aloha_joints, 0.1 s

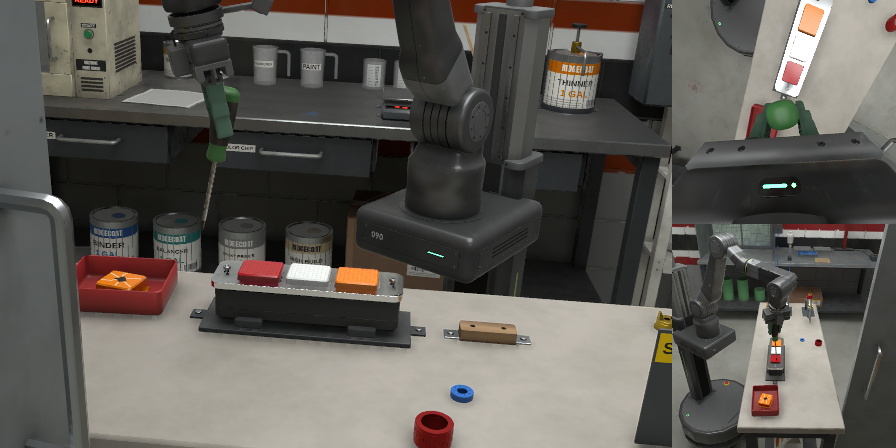R joints 1 38 58 6 95 -148, 595 -53 289, -18 12 -98, 55 84 0, 33. Torso joints 527. Base. Camera 1318 695 546, -75 -56 -36, -62 79 5
[0.024, 0.655, 1.011, 0.112, 1.659, -2.587, 0.30, 0.527, 0.000, 0.000, 0.000]

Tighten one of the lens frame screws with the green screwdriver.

[0.028, 0.751, 0.909, 0.151, 1.827, -2.709, 0.21, 0.527, 0.000, 0.000, 0.000]
